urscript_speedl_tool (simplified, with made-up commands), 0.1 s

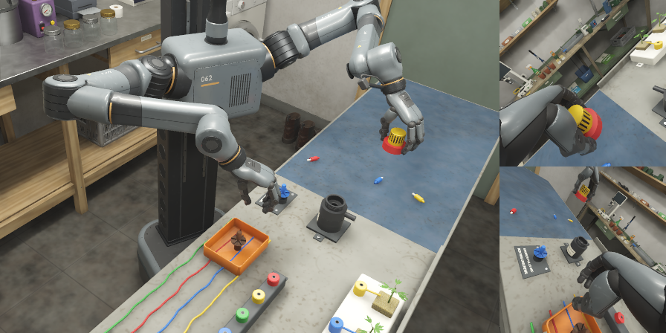R 95 774 886, 6 100 0, 100 -6 -3, 27, tips 17 25 123, 25 68 125, 6 68 124, -14 68 121. L 460 689 1063, 0 100 0, -71 0 70, 50, tips 16 -12 124, 27 -80 125, 6 -78 124, -15 -72 121. Base. Camera 887, 6 60 79, 100 -10 0

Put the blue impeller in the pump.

right: speedl(in_tool([0.187, 0.108, 0.004, 0.00, 0.00, 0.00]), a=5)
right: rq_move(184)
right: set_thumb([0.000, 0.000, 0.000])
right: set_index([0.000, 0.000, 0.000])
right: set_middle([0.000, 0.000, 0.000])
right: set_ring([0.000, 0.000, 0.000])
left: speedl(in_tool([0.000, 0.000, 0.000, 0.00, 0.00, 0.00]), a=5)
left: rq_move(161)
left: set_thumb([0.000, 0.000, 0.000])
left: set_index([0.000, 0.000, 0.000])
left: set_middle([0.000, 0.000, 0.000])
left: set_ring([0.000, 0.000, 0.000])
set_base([0.000, 0.000, 0.00])
